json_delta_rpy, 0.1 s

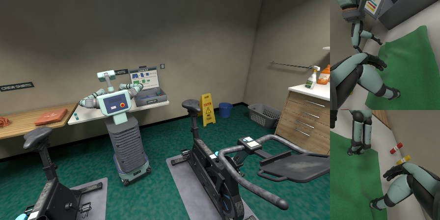R 615 -158 81, 1 1 -100, 81 59 1, 62, tips 13 2 104, 18 76 105, 4 77 105. L 550 -34 81, 0 -1 -100, -44 90 -1, 60, tips 13 -3 105, 18 -76 105, 4 -76 105. Base. Camera -1475 214 822, 78 -43 -46, -52 -85 -8

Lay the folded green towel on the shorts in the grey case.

{"right": {"position": {"x": 4.1, "y": 4.9, "z": -0.7}, "rotation": {"roll": 0.2, "pitch": -0.1, "yaw": 3.7}}, "left": {"position": {"x": -6.9, "y": -3.4, "z": -1.2}, "rotation": {"roll": 0.1, "pitch": -0.1, "yaw": -3.8}, "grip": 0.76}}
